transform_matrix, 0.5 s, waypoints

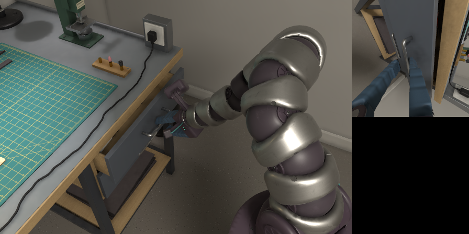R 631 138 85, 64 38 -66, 48 48 74, 34. Camera -173 295 980, 66 -18 -73, -28 -96 -2
matrix: -0.595 0.479 0.645 0.631 0.793 0.478 0.377 0.138 -0.128 0.736 -0.665 0.085; gripper: 0.034

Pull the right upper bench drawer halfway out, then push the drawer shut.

matrix: -0.581 0.485 0.654 0.638 0.802 0.478 0.358 0.141 -0.139 0.732 -0.667 0.075; gripper: 0.000
